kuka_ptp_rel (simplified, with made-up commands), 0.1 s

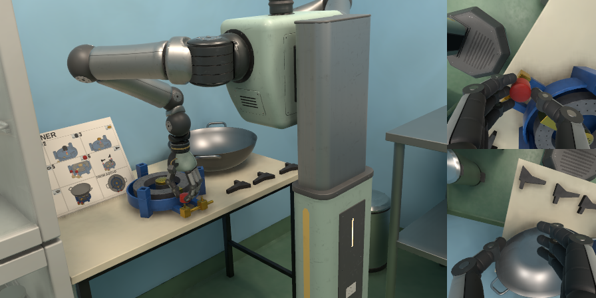R joints 124 59 -132 112 -72 10 29, 473 -362 238, 0 1 -100, -34 94 0, 48, tips 0 -33 145, 23 32 146, 0 32 146, -23 32 146. L joints 94 33 -126 129 -62 -19 29, 339 167 88, 0 2 -100, 88 48 1, 29, tips 0 22 145, 23 -16 146, 0 -24 147, -23 -17 145. Torso joints 741. Base. Camera -767 910 684, 73 -61 -32, -66 -75 -7

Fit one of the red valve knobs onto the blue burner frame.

R: GRIP(47.8)
L: PTP_REL {A1 -0.45, A2 0.07, A3 -0.05, A4 -0.97, A5 0.38, A6 0.54, A7 -1.02}
L: GRIP(14.2)
L: SET_thumb({thumb_x 0.0, thumb_y 2.4, thumb_z 0.4})
L: SET_middle({middle_x 0.0, middle_y -0.9, middle_z -0.3})
